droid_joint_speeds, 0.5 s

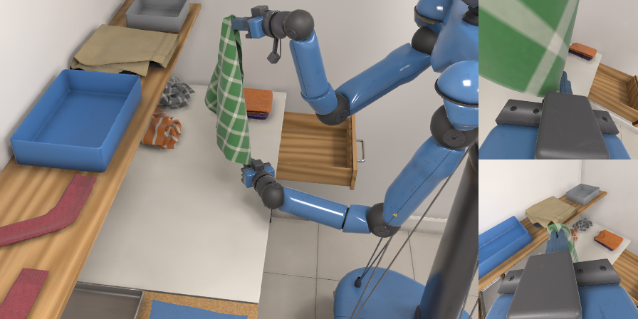R joints -36 63 97 -68 -101 19, 641 -64 1400, 76 -58 -30, -61 -80 1, 2. L joints -12 12 83 75 -52 -77, 603 -70 921, 46 -88 -14, -89 -46 -1, 6. Torso joints 646. Base. Camera 459 1408 2083, 9 -78 -62, -99 -13 2

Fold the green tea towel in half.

[0.11, -0.30, 0.44, 0.35, 0.00, -0.54, 1.00, 0.14, -0.14, 0.42, -0.43, -0.14, 0.14, 1.00, 0.000, 0.000, 0.000, 0.000]
